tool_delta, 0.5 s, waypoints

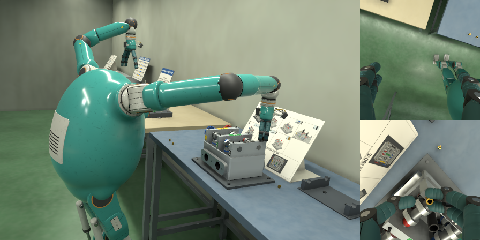R 381 368 1237, 0 100 0, -30 0 -95, 16, tips 0 -15 129, 12 15 130, -12 19 132. L -288 144 1839, 0 100 0, 61 0 -79, 126, tips 0 75 145, 12 -74 147, -12 -74 147. Base. Camera 1400, 2 24 97, 100 -7 0

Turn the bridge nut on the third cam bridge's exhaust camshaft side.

R497525500500500500499t500500500i500499500m500495498 L501500500 B500500500
